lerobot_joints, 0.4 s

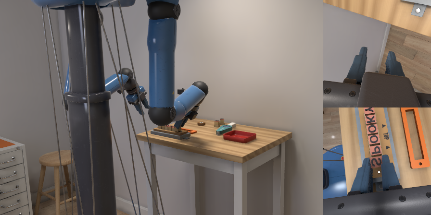R joints -11 -12 116 35 -90 105, 367 -26 63, 8 61 -79, 100 -1 9, 20. L joints 2 -25 136 0 -78 -93, 388 227 105, 53 2 -85, -85 2 -53, 37. Torso joints 698. Base. Camera -938 -1134 475, 72 67 -19, 68 -74 -4
{"right_j1.pos": -11.4, "right_j2.pos": -12.5, "right_j3.pos": 116.2, "right_j4.pos": 35.4, "right_j5.pos": -89.8, "right_j6.pos": 104.8, "right_grip.pos": 21, "left_j1.pos": 1.9, "left_j2.pos": -25.2, "left_j3.pos": 135.6, "left_j4.pos": -0.2, "left_j5.pos": -78.2, "left_j6.pos": -92.7, "left_grip.pos": 39, "t1.pos": 698.4, "forward.pos": 0.0, "left.pos": 0.0, "turn_left.pos": 0.0}

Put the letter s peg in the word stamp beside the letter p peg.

{"right_j1.pos": -11.2, "right_j2.pos": -12.2, "right_j3.pos": 115.4, "right_j4.pos": 35.2, "right_j5.pos": -90.2, "right_j6.pos": 103.8, "right_grip.pos": 0, "left_j1.pos": 1.9, "left_j2.pos": -25.2, "left_j3.pos": 135.5, "left_j4.pos": -0.2, "left_j5.pos": -78.2, "left_j6.pos": -92.7, "left_grip.pos": 39, "t1.pos": 698.4, "forward.pos": 0.0, "left.pos": -0.1, "turn_left.pos": 0.0}
